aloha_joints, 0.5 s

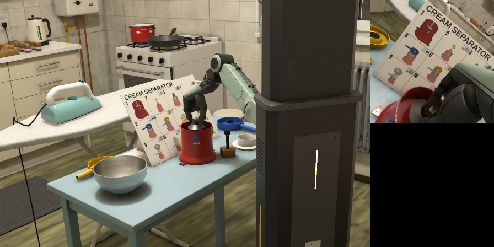R joints -13 -5 123 13 -83 -19, 483 161 158, 0 0 -100, 82 58 0, 14, tips 20 33 148, 21 78 150, 8 54 76, -13 51 67. Torso joints 694. Base. Camera -1189 544 723, 93 -19 -32, -22 -98 -5
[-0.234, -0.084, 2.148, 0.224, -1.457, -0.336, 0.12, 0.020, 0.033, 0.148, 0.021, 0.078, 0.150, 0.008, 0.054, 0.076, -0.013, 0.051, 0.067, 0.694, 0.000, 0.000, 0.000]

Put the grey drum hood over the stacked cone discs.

[-0.235, -0.079, 2.153, 0.224, -1.466, -0.334, 0.15, 0.019, 0.031, 0.148, 0.021, 0.081, 0.150, 0.008, 0.054, 0.076, -0.013, 0.050, 0.068, 0.694, 0.000, 0.000, 0.000]
